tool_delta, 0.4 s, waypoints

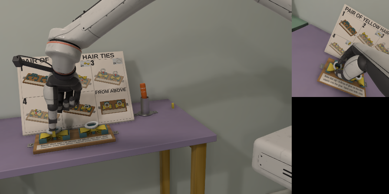R -306 323 819, -17 98 -5, -24 1 97, 11, tips 22 43 177, 24 90 179, 6 62 105, -14 57 93, -30 56 84. Base. Camera 393, -1 29 96, 100 3 0

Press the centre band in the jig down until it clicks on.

R503499498499479501499t500500500i502499500m499500500r500500500l500500500 B500500500
